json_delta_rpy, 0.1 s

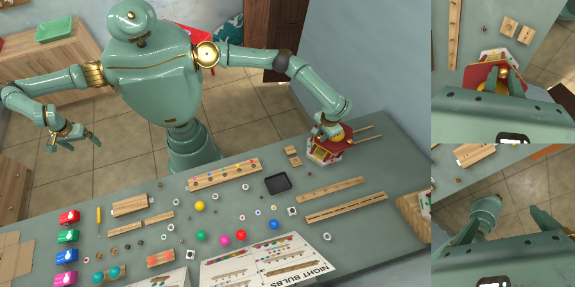R 337 -319 310, -1 0 -100, 0 -100 0, 110. L 389 675 177, 0 1 -100, -95 -32 0, 23. Base. Camera 858 261 1042, -51 -4 -86, 11 99 -11

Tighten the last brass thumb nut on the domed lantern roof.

{"left": {"rotation": {"roll": -0.1, "pitch": 0.1, "yaw": -11.7}, "grip": 0.00}}
